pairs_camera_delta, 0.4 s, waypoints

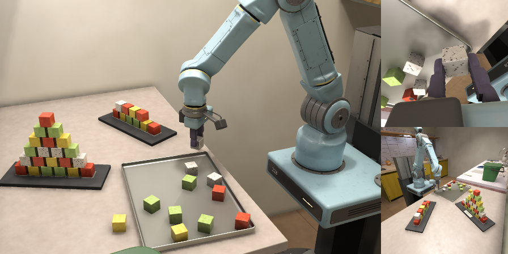R 12 42 1243, 0 89 45, 47 -40 79, 30. Base. Camera 1543, 0 -89 -45

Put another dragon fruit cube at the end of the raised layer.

position x=-101 y=-79 z=+82 rotation rx=+0.0 ry=+7.9 rz=+3.8 grip=-1
